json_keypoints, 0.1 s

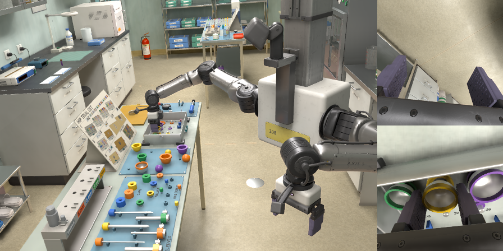R 206 -770 46, 0 0 -100, -70 -71 0, 48. L 525 358 264, 0 0 -100, 0 -100 0, 94. Base. Camera 1147 779 864, -55 -73 -42, -77 63 -8
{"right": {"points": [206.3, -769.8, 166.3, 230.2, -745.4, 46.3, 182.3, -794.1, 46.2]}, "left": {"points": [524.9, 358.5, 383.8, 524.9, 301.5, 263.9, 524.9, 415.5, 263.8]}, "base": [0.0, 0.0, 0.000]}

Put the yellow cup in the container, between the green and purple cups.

{"right": {"points": [207.1, -769.8, 156.3, 227.8, -748.8, 36.3, 186.6, -790.7, 36.2]}, "left": {"points": [524.9, 358.4, 383.8, 524.9, 301.3, 263.9, 524.9, 415.3, 263.8]}}
